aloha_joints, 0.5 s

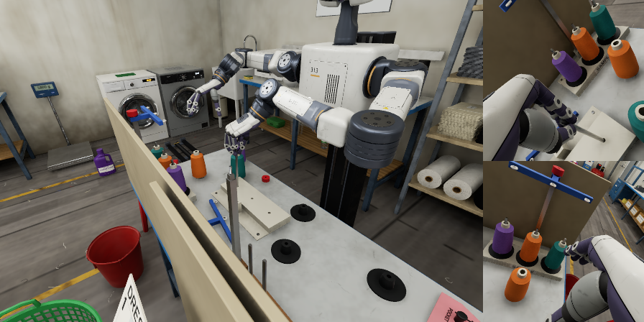R joints 35 92 -31 140 -126 57 -105, 459 -302 237, 25 22 -94, 96 -19 21, 96, tips 15 -12 123, 21 106 124, 4 106 125, -13 107 122, -28 104 102. L joints 80 21 -84 118 44 -82 74, 478 -56 170, 7 -6 -100, -91 40 -9, 0, tips 16 -36 124, 24 -49 125, 7 -51 125, -10 -42 59, -22 -40 54. Torso joints 657. Camera 858 555 535, -48 -73 -49, -82 57 -4
[1.403, 0.375, -1.473, 2.065, 0.760, -1.423, 1.288, 0.00, 0.016, -0.036, 0.124, 0.024, -0.049, 0.125, 0.007, -0.051, 0.125, -0.010, -0.042, 0.059, -0.022, -0.040, 0.054, 0.603, 1.614, -0.534, 2.439, -2.197, 0.994, -1.825, 1.00, 0.015, -0.012, 0.123, 0.021, 0.106, 0.124, 0.004, 0.106, 0.125, -0.013, 0.107, 0.122, -0.028, 0.104, 0.102, 0.657]

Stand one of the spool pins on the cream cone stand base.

[1.394, 0.376, -1.480, 2.062, 0.748, -1.416, 1.288, 0.00, 0.016, -0.040, 0.122, 0.023, -0.047, 0.124, 0.006, -0.048, 0.123, -0.010, -0.042, 0.059, -0.021, -0.040, 0.054, 0.603, 1.612, -0.534, 2.438, -2.197, 0.995, -1.826, 1.00, 0.015, -0.012, 0.123, 0.021, 0.106, 0.124, 0.004, 0.106, 0.125, -0.013, 0.107, 0.122, -0.028, 0.104, 0.102, 0.657]
